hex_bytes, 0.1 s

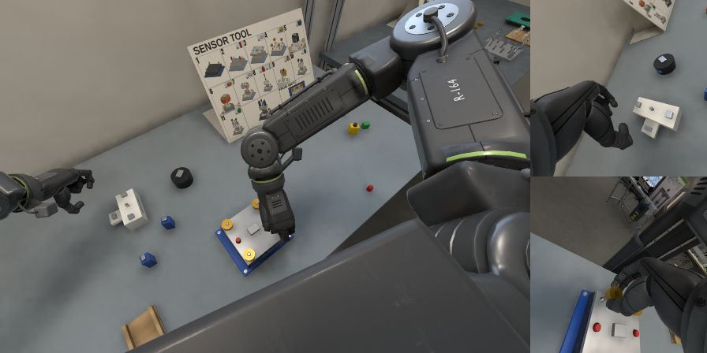R 37 487 179, 0 100 0, 34 0 -94, 19, tips 13 22 104, 20 53 105, 6 53 105, -8 36 47, -19 35 42. L -406 452 234, 0 100 0, -1 0 -100, 20, tips 14 -17 90, 14 -62 92, 5 -36 62, -9 -34 55, -18 -32 50. Base. Head -23 57. Camera 584, 0 84 54, 100 0 0

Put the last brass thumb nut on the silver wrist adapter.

8017FC807800800800F2C800800800800800800800800800800800800800800800800800800800800800BFA800800800800800800800800800800800800800800800800800800800800
